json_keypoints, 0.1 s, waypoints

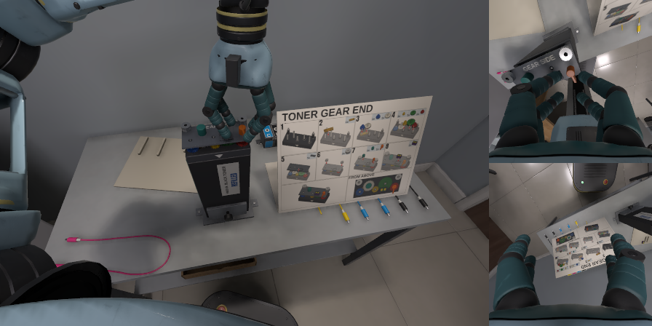R 362 -250 495, 0 0 -100, 0 100 0, 112, tips 19 -66 131, 19 66 131, -19 66 131, -19 -66 131. L 378 92 351, -14 0 -99, 3 -100 0, 23, tips 18 19 131, 19 -20 131, -19 -18 131, -19 18 131. Base. Camera 125 18 595, 59 15 -79, 25 -97 0
{"right": {"points": [362.3, -250.3, 615.5, 362.2, -316.1, 495.4, 362.2, -184.4, 495.5], "thumb": [18.6, -65.9, 131.2], "index": [18.6, 65.7, 131.2], "middle": [-18.6, 65.7, 131.2], "ring": [-18.6, -65.7, 131.2]}, "left": {"points": [394.6, 92.1, 469.8, 378.6, 70.6, 350.9, 377.4, 113.1, 351.0], "thumb": [18.4, 18.7, 131.1], "index": [18.6, -20.1, 130.9], "middle": [-18.6, -18.4, 131.0], "ring": [-18.6, 18.0, 130.8]}, "base": [0.0, 0.0, 0.000]}

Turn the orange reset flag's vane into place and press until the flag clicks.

{"right": {"points": [362.2, -250.7, 615.3, 362.2, -316.5, 495.3, 362.3, -184.8, 495.3]}, "left": {"points": [393.5, 93.0, 475.6, 377.3, 72.2, 356.7, 376.6, 113.3, 356.8], "thumb": [18.4, 18.5, 131.1], "index": [18.6, -19.4, 131.0], "middle": [-18.6, -17.6, 130.4], "ring": [-18.6, 17.9, 131.5]}, "base": [0.2, 0.0, 0.000]}
